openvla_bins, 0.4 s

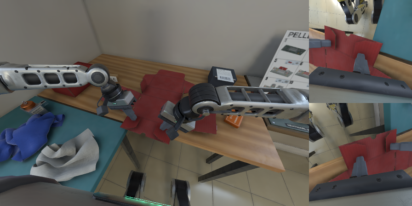R 36 95 412, -39 50 77, -85 -51 -10, 0. L -91 61 442, 39 71 58, -85 5 52, 0. Base. Head 9 48. Camera 391, 0 -67 -74

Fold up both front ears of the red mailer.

135 119 115 128 128 128 0 121 116 118 128 128 128 0 128 128 128 128 128
